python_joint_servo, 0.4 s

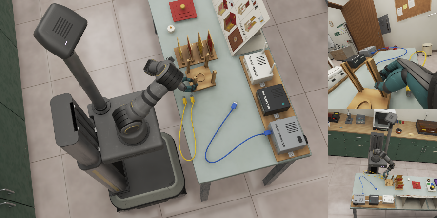R joints -10 50 48 129 82 -100 55, 389 157 80, 87 5 -49, 6 -100 0, 8, tips 12 28 104, 19 48 106, 5 49 106. Torso joints 584. Base. Camera 193 -569 1705, 1 37 -93, 97 -24 -8
arm.servo_j([-0.180, 0.876, 0.840, 2.255, 1.423, -1.745, 0.960])
arm.gripper.move(0.008)
arm.move_thumb(0.012, 0.028, 0.104)
arm.move_index(0.019, 0.048, 0.106)
arm.move_middle(0.005, 0.049, 0.106)
torso.move(0.584)
base.move(0.000, 0.000, 0.000)

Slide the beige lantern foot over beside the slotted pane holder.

arm.servo_j([-0.382, 0.817, 0.811, 2.333, 1.617, -1.729, 1.113])
arm.gripper.move(0.000)
arm.move_thumb(0.016, 0.054, 0.093)
arm.move_index(0.017, 0.034, 0.100)
arm.move_middle(0.004, 0.036, 0.099)
